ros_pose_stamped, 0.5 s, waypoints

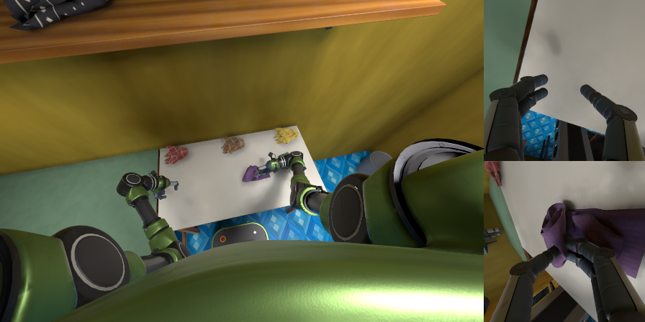R 448 -179 45, 0 75 -67, 0 -67 -75, 1, tips 0 -12 146, 12 7 146, -12 6 147. L 408 319 106, -1 0 -100, 36 -93 0, 50, tips 0 34 145, 12 -33 146, -12 -33 146. Base. Head -11 63. Camera 95 -12 945, 45 -9 -89, -19 -98 0
right_pose: {position: {x: 0.4478, y: -0.1789, z: 0.0451}, orientation: {x: -0.913, y: -0.001, z: 0.001, w: 0.408}}
right_gripper: {position: 0.0009}
right_thumb: {thumb_x: 0.0000, thumb_y: -0.0115, thumb_z: 0.1457}
right_index: {index_x: 0.0115, index_y: 0.0067, index_z: 0.1456}
right_middle: {middle_x: -0.0115, middle_y: 0.0063, middle_z: 0.1466}
left_pose: {position: {x: 0.4076, y: 0.3189, z: 0.1061}, orientation: {x: 0.984, y: 0.181, z: -0.003, w: 0.001}}
left_gripper: {position: 0.0496}
left_thumb: {thumb_x: 0.0000, thumb_y: 0.0337, thumb_z: 0.1454}
left_index: {index_x: 0.0115, index_y: -0.0330, index_z: 0.1462}
left_middle: {middle_x: -0.0115, middle_y: -0.0329, middle_z: 0.1464}
base: {forward: 0.0000, left: 0.0000, turn_left: 0.000}
head: {pan: -0.192, tilt: 1.098}

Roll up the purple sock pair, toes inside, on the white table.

right_pose: {position: {x: 0.4477, y: -0.1858, z: 0.0467}, orientation: {x: -0.945, y: -0.006, z: 0.002, w: 0.328}}
right_gripper: {position: 0.0239}
right_thumb: {thumb_x: 0.0000, thumb_y: -0.0246, thumb_z: 0.1457}
right_index: {index_x: 0.0115, index_y: 0.0232, index_z: 0.1468}
right_middle: {middle_x: -0.0115, middle_y: 0.0236, middle_z: 0.1466}
left_pose: {position: {x: 0.4076, y: 0.3189, z: 0.1060}, orientation: {x: 0.984, y: 0.181, z: -0.003, w: 0.002}}
left_gripper: {position: 0.0504}
left_thumb: {thumb_x: 0.0000, thumb_y: 0.0341, thumb_z: 0.1454}
left_index: {index_x: 0.0115, index_y: -0.0333, index_z: 0.1462}
left_middle: {middle_x: -0.0115, middle_y: -0.0331, middle_z: 0.1464}
head: {pan: -0.193, tilt: 1.098}
